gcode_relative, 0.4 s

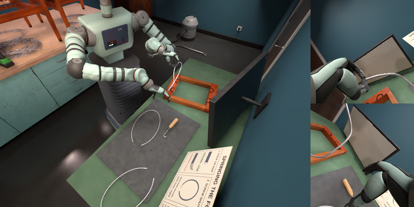R 582 -21 185, 17 10 -98, 84 51 20, 81, tips 13 -11 103, 17 89 104, 3 90 106. L 508 165 295, 61 7 -79, -70 -43 -57, 0, tips 14 -32 92, 16 -43 93, 5 -38 52. Base. Camera 1009 -442 834, -49 43 -76, 65 76 1

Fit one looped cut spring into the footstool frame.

T1 G91 G1 X-0.5 Y0.8 Z0.3
T2 G91 G1 X-0.6 Y0.9 Z0.1
M100 (base) -10.1 14.9 -0.5
